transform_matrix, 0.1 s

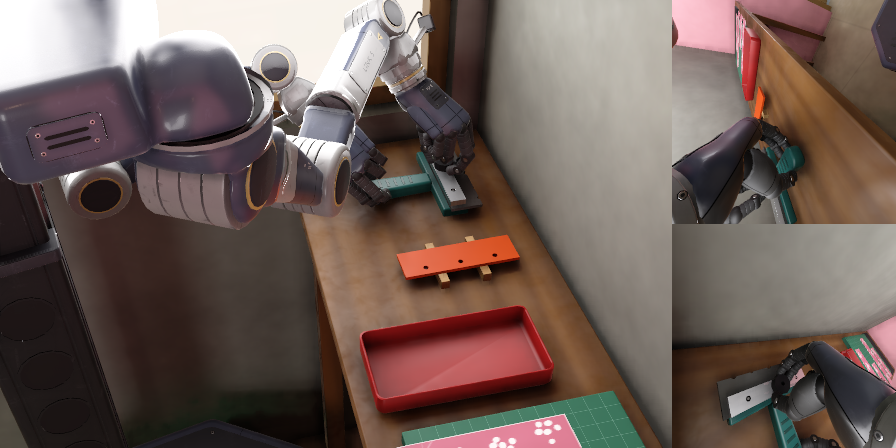R 507 96 849, 0 0 -100, 51 -86 0, 22, tips 15 29 123, 23 67 125, 6 66 124, -10 40 63, -21 39 57. L 399 115 822, 65 2 -76, 10 99 11, 27, tips 15 -25 124, 24 -67 125, 6 -67 126, -10 -43 56, -22 -42 51. Base. Camera -40 -807 1638, 28 70 -66, 92 -40 -3
right matrix: 0.858 0.514 0.001 0.507 0.514 -0.858 -0.003 0.096 0.000 0.004 -1.000 0.849; gripper: 0.022; thumb: 0.015 0.029 0.123; index: 0.023 0.067 0.125; middle: 0.006 0.066 0.124; ring: -0.010 0.040 0.063; little: -0.021 0.039 0.057
left matrix: -0.757 0.097 0.646 0.399 0.146 0.989 0.022 0.115 -0.636 0.111 -0.763 0.822; gripper: 0.027; thumb: 0.015 -0.025 0.124; index: 0.024 -0.067 0.125; middle: 0.006 -0.067 0.126; ring: -0.010 -0.043 0.056; little: -0.022 -0.042 0.051
base: 0.000 0.000 0.000

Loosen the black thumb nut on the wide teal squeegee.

right matrix: 0.595 0.803 0.002 0.507 0.803 -0.595 -0.004 0.096 -0.002 0.003 -1.000 0.850; gripper: 0.007; thumb: 0.017 0.052 0.115; index: 0.022 0.055 0.122; middle: 0.006 0.054 0.120; ring: -0.010 0.040 0.060; little: -0.020 0.039 0.054
left matrix: -0.758 0.098 0.645 0.399 0.148 0.989 0.024 0.116 -0.635 0.114 -0.764 0.822; gripper: 0.012; thumb: 0.018 -0.058 0.111; index: 0.021 -0.048 0.119; middle: 0.005 -0.051 0.119; little: -0.021 -0.041 0.051
